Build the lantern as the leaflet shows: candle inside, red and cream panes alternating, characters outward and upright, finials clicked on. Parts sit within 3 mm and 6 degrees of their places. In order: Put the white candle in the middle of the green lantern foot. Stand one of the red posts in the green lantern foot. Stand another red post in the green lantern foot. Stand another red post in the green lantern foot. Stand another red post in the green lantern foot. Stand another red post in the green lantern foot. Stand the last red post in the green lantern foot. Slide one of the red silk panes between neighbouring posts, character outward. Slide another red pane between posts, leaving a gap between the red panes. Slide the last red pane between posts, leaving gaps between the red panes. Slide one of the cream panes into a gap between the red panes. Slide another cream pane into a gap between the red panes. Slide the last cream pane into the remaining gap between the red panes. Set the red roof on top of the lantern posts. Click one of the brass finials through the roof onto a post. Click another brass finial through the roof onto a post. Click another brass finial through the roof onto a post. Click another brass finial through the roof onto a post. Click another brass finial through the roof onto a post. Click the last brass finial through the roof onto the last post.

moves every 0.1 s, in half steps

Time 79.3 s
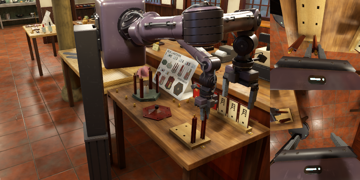C524 R592607461500600500545500411110e540526411 L585669533500600500588500547019e548564588

L496474502
L498472502
L498476504
L498484502
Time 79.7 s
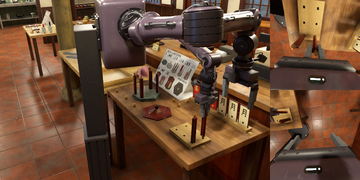C524 R592607461500600500545500411110e540526411 L585664533500600500588500547019e549561590

hold
hold
L496498502
L494498506
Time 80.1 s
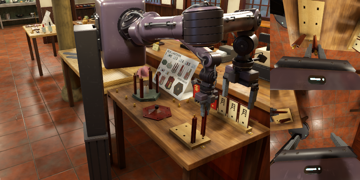C524 R592607461500600500545500411110e540526411 L585663533500600500588500547019e549561590

L487494521498506500500
L480490543498514500500
L471490565500520500500
L462492580500524500500e488478574
